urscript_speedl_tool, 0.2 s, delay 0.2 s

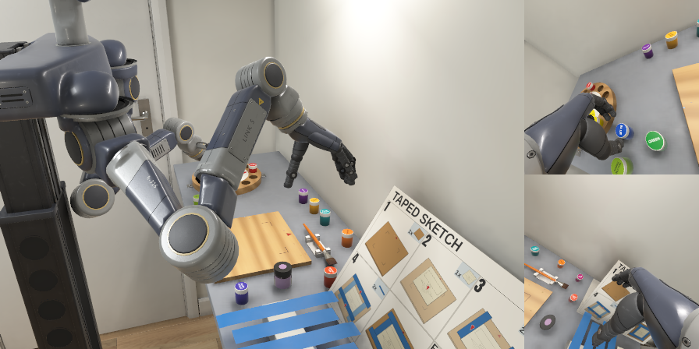R 101 370 787, 0 100 0, 97 0 23, 96, tips 15 -12 123, 21 106 124, 4 106 125, -13 107 122, -28 104 102. L -155 598 1248, 0 100 1, -67 1 -74, 42, tips 15 -18 124, 23 -75 125, 6 -76 125, -10 -40 66, -22 -39 59. Base. Camera 673, -1 41 91, 100 2 0

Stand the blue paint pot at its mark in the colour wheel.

speedl(in_tool([-0.002, -0.001, 0.000, 0.00, 0.00, 0.00]), a=5) # right
rq_move(0) # right
set_thumb([0.000, 0.000, 0.000]) # right
set_index([0.000, 0.000, 0.000]) # right
set_middle([0.000, 0.000, 0.000]) # right
set_ring([0.000, 0.000, 0.000]) # right
set_little([0.000, 0.000, 0.000]) # right
speedl(in_tool([0.000, -0.004, 0.027, 0.00, 0.00, 0.00]), a=5) # left
rq_move(143) # left
set_thumb([0.000, 0.000, 0.000]) # left
set_index([0.000, 0.000, 0.000]) # left
set_middle([0.000, 0.000, 0.000]) # left
set_ring([0.000, 0.000, 0.000]) # left
set_little([0.000, 0.000, 0.000]) # left
set_base([0.000, 0.000, 0.00])
